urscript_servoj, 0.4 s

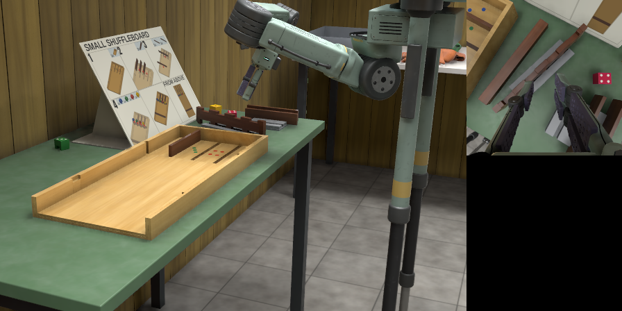R joints -42 111 79 131 89 97 -118, 623 -107 121, 37 21 -90, 49 -87 0, 32. Torso joints 608. Base. Camera -140 1724 543, 38 -87 -30, -91 -41 1
servoj([-0.7414, 1.9449, 1.3707, 2.2822, 1.5481, 1.6907, -2.0676])
rq_move(186)
set_torso([0.608])
set_base([0.000, 0.000, 0.0000])

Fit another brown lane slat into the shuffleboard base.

servoj([-0.5832, 1.9476, 1.3615, 2.2779, 1.5606, 1.6402, -1.9383])
